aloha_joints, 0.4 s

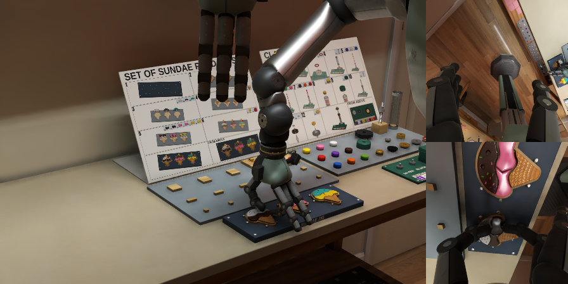R joints 56 72 -96 113 -56 -25 -16, 342 -367 25, 1 0 -100, -78 63 -1, 17, tips 0 -18 129, 23 100 132, 0 17 131, -23 100 132. L joints 153 32 -127 114 -72 47 -107, 449 185 507, 0 0 -100, 0 -100 0, 126, tips 0 76 145, 23 -74 147, 0 -74 147, -23 -74 147. Torso joints 811. Base. Camera 434 1120 765, 3 -93 -36, -100 -4 4
[2.663, 0.554, -2.212, 1.987, -1.251, 0.818, -1.875, 1.00, 0.000, 0.076, 0.145, 0.023, -0.074, 0.147, 0.000, -0.074, 0.147, -0.023, -0.074, 0.147, 0.969, 1.248, -1.680, 1.975, -0.977, -0.431, -0.283, 0.14, 0.000, -0.018, 0.129, 0.023, 0.100, 0.132, 0.000, 0.017, 0.131, -0.023, 0.100, 0.132, 0.811, 0.000, 0.000, 0.000]

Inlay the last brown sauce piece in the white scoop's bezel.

[2.663, 0.554, -2.212, 1.987, -1.251, 0.819, -1.876, 1.00, 0.000, 0.076, 0.145, 0.023, -0.074, 0.147, 0.000, -0.074, 0.147, -0.023, -0.074, 0.147, 0.980, 1.255, -1.669, 1.997, -1.011, -0.411, -0.260, 0.15, 0.000, -0.019, 0.129, 0.023, 0.102, 0.129, 0.000, 0.017, 0.131, -0.023, 0.102, 0.129, 0.811, 0.000, 0.000, 0.000]
